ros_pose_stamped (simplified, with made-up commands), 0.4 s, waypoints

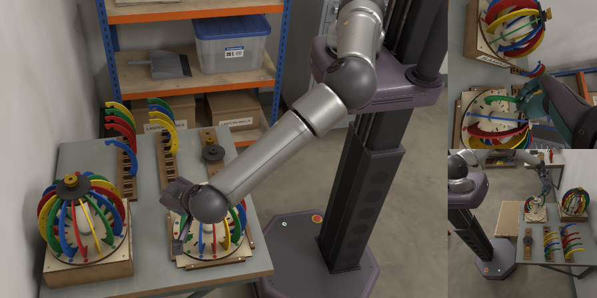R 549 250 182, -28 -40 -87, 76 -65 6, 0, tips 15 38 124, 24 53 125, 6 53 125, -10 38 59, -21 40 54. Base. Camera 593 923 991, -15 -72 -67, -98 19 1
pose: {position: {x: 0.5495, y: 0.2497, z: 0.1815}, orientation: {x: 0.881, y: 0.399, z: -0.216, w: 0.131}}
gripper: {position: 0.0000}
thumb: {thumb_x: 0.0148, thumb_y: 0.0381, thumb_z: 0.1235}
index: {index_x: 0.0241, index_y: 0.0526, index_z: 0.1248}
middle: {middle_x: 0.0056, middle_y: 0.0527, middle_z: 0.1247}
ring: {ring_x: -0.0098, ring_y: 0.0379, ring_z: 0.0594}
little: {little_x: -0.0209, little_y: 0.0399, little_z: 0.0541}
base: {forward: 0.0000, left: 0.0000, turn_left: 0.000}

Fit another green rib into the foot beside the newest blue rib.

pose: {position: {x: 0.5399, y: 0.2513, z: 0.1625}, orientation: {x: 0.891, y: 0.377, z: -0.220, w: 0.125}}
thumb: {thumb_x: 0.0159, thumb_y: 0.0492, thumb_z: 0.1196}
index: {index_x: 0.0225, index_y: 0.0481, index_z: 0.1229}
middle: {middle_x: 0.0055, middle_y: 0.0483, middle_z: 0.1226}
ring: {ring_x: -0.0101, ring_y: 0.0381, ring_z: 0.0589}
little: {little_x: -0.0202, little_y: 0.0400, little_z: 0.0543}
